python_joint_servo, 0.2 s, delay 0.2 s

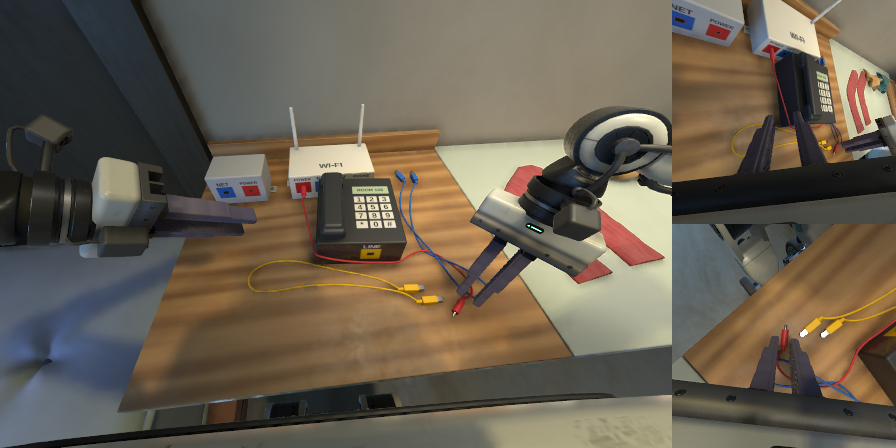R joints 106 74 -105 128 -69 85 -80, 294 -247 49, -20 22 -96, 74 68 0, 17. L joints 119 80 -113 141 93 -39 -108, 395 128 144, 42 -64 -64, 0 -71 71, 29. Torso joints 257. Base. Head -4 50. Camera 147 -5 422, 64 -5 -76, -7 -100 0
right.servo_j([1.855, 1.285, -1.833, 2.238, -1.206, 1.477, -1.392])
right.gripper.move(0.017)
left.servo_j([2.078, 1.392, -1.979, 2.456, 1.626, -0.688, -1.881])
left.gripper.move(0.029)
torso.move(0.257)
base.move(0.000, 0.000, 0.000)
head.move(-0.071, 0.871)

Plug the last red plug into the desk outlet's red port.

right.servo_j([1.818, 1.270, -1.906, 2.265, -1.287, 1.389, -1.395])
left.servo_j([2.072, 1.392, -1.984, 2.457, 1.616, -0.682, -1.879])
torso.move(0.260)
